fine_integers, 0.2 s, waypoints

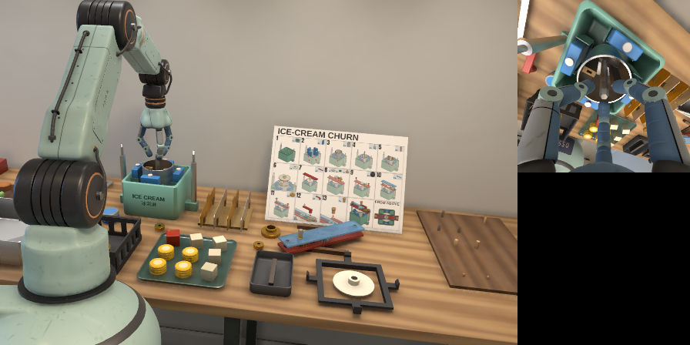R 555 -62 182, 0 0 -100, -16 -99 0, 30, tips 0 -23 147, 20 11 146, -20 12 146. Base. Camera -745 -293 679, 92 -6 -39, -4 -100 5
55485,-6182,18224,-31278,2488,13,2996,0,-2309,14653,1962,1135,14614,-1995,1182,14635,0,0,0

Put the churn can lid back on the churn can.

55407,-6244,19724,-31278,2488,10,3060,0,-2231,14675,2006,1177,14589,-2068,1200,14614,6,-6,0
